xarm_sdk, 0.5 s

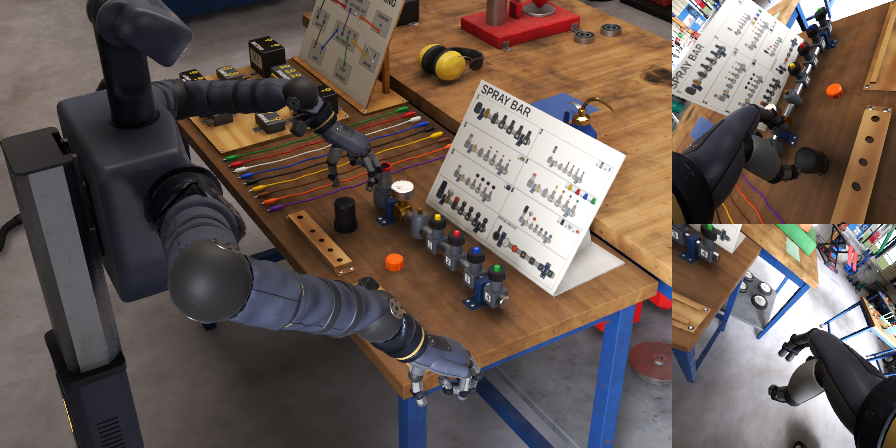R 337 -467 982, 1 1 -100, 98 -18 0, 48, tips 15 15 125, 24 78 125, 6 78 126, -10 40 66, -21 39 59. L 519 175 974, 0 0 -100, -78 62 0, 58, tips 15 -10 125, 24 -83 125, 6 -83 125, -10 -40 66, -21 -39 60. Base. Camera -232 -1348 1985, 35 76 -55, 89 -45 -5
right.set_servo_cartesian([337.4, -467.0, 981.6, 179.7, -0.4, 79.7])
right.set_gripper_position(424)
right.move_thumb(15.2, 15.3, 124.7)
right.move_index(23.7, 78.1, 125.4)
right.move_middle(6.4, 78.3, 125.6)
right.move_ring(-9.6, 40.3, 65.7)
right.move_little(-21.0, 39.4, 59.3)
left.set_servo_cartesian([519.3, 175.1, 973.5, 180.0, 0.3, -128.6])
left.set_gripper_position(512)
left.move_thumb(15.3, -10.4, 124.7)
left.move_index(23.6, -83.3, 125.1)
left.move_middle(6.0, -83.3, 125.2)
left.move_ring(-9.9, -39.9, 65.8)
left.move_little(-21.5, -38.7, 59.9)
base.move(0.0, 0.0, 0.0)

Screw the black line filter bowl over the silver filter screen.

right.set_servo_cartesian([337.3, -467.2, 981.7, 179.7, -0.4, 79.7])
right.set_gripper_position(421)
right.move_thumb(14.9, 15.7, 124.9)
right.move_index(23.6, 77.4, 125.4)
right.move_ring(-9.7, 40.5, 65.7)
right.move_little(-20.7, 39.4, 59.3)
left.set_servo_cartesian([501.7, 183.7, 950.2, 179.8, 0.1, -110.7])
left.set_gripper_position(515)
left.move_thumb(15.1, -10.7, 124.7)
left.move_index(23.6, -83.5, 125.1)
left.move_middle(5.9, -83.4, 125.2)
left.move_ring(-10.0, -40.6, 64.8)
left.move_little(-21.1, -39.2, 59.6)
